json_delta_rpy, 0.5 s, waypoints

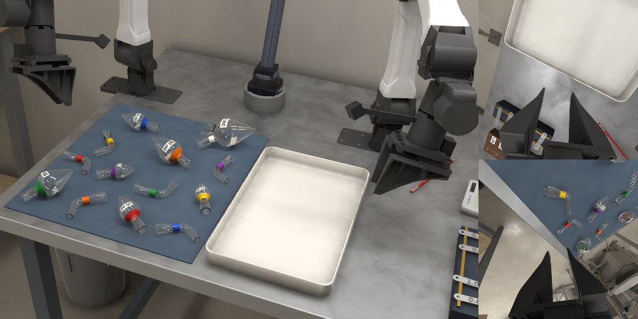R 343 -319 114, 35 15 -93, 35 90 27, 31. L 351 320 104, 28 -16 -95, -94 -24 -24, 47. Camera 1228 365 738, -77 -26 -58, -35 94 4

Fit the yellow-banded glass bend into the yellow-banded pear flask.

{"right": {"position": {"x": -23.6, "y": 29.6, "z": -19.8}, "rotation": {"roll": -6.6, "pitch": -1.3, "yaw": 27.4}}, "left": {"position": {"x": 21.2, "y": -126.5, "z": -13.8}, "rotation": {"roll": 7.5, "pitch": 3.5, "yaw": -30.5}}}
